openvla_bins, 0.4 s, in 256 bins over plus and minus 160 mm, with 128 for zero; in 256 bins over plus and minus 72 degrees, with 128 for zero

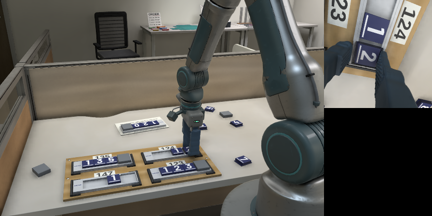R 90 126 1020, -1 89 45, -25 -44 86, 44. Base. Camera 532, 0 -93 -38

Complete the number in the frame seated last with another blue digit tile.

133 125 128 128 128 128 124 128 128 128
